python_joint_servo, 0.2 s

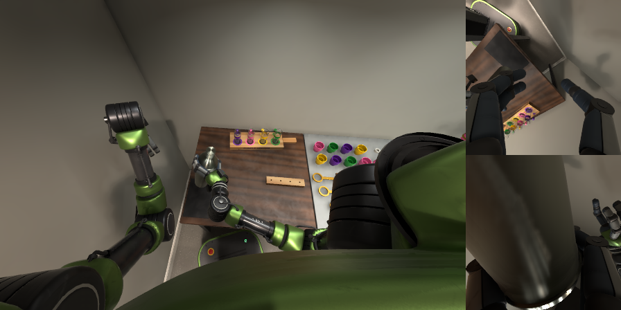R joints -53 -17 114 -69 -71 12, 475 15 242, 94 35 4, -32 80 51, 65, tips 0 -56 147, 12 25 146, -12 26 146. L joints -8 19 124 -22 -106 -160, 536 200 322, 0 0 -100, 90 43 0, 56, tips 0 37 146, 12 -35 146, -12 -35 146. Torso joints 716. Base. Head -15 60. Camera 98 -17 885, 48 -13 -87, -27 -96 0
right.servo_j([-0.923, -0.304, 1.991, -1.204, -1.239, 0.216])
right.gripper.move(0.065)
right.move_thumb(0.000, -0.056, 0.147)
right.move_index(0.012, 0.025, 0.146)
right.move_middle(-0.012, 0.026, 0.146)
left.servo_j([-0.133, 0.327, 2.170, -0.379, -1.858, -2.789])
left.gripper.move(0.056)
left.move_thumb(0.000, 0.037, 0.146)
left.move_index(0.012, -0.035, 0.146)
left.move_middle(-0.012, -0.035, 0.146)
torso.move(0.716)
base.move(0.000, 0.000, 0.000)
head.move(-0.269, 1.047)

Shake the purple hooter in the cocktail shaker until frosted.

right.servo_j([-0.793, -0.316, 2.110, -1.008, -1.221, 0.185])
right.gripper.move(0.050)
right.move_thumb(0.000, -0.050, 0.148)
right.move_index(0.012, 0.015, 0.143)
right.move_middle(-0.012, 0.019, 0.144)
left.move_thumb(0.000, 0.037, 0.145)
left.move_index(0.012, -0.036, 0.146)
left.move_middle(-0.012, -0.036, 0.146)
